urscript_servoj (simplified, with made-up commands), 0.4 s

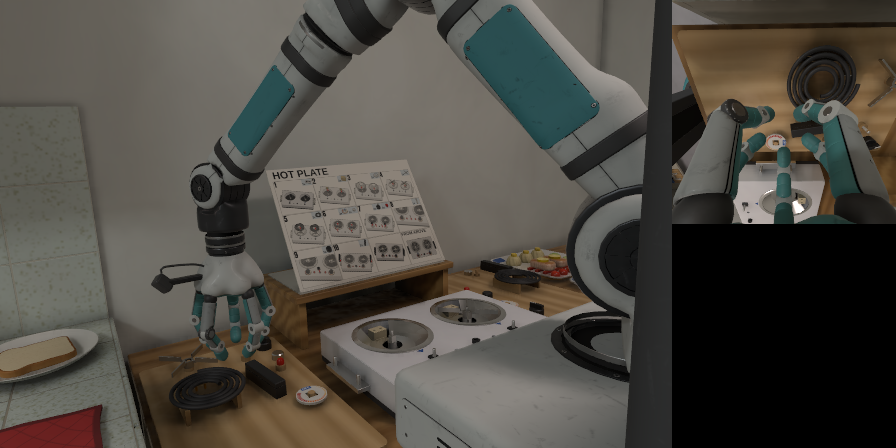R joints -30 28 104 0 48 84, 516 270 141, 0 0 -100, 59 -81 0, 48, tips 0 -32 147, 30 -10 147, 18 26 146, -19 26 147, -30 -10 147. Torso joints 694. Base. Camera -158 445 446, 86 -47 -18, -49 -87 -5
servoj([-0.5291, 0.4881, 1.8134, 0.0030, 0.8379, 1.4657])
rq_move(178)
set_thumb([0.000, -0.032, 0.147])
set_index([0.030, -0.010, 0.147])
set_middle([0.018, 0.026, 0.146])
set_ring([-0.019, 0.026, 0.147])
set_little([-0.030, -0.010, 0.147])
set_torso([0.694])
set_base([0.000, 0.000, 0.0000])

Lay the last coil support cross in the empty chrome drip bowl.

servoj([-0.5285, 0.4873, 1.8144, 0.0039, 0.8374, 1.4646])
set_little([-0.030, -0.009, 0.147])
set_base([0.000, 0.035, 0.0001])
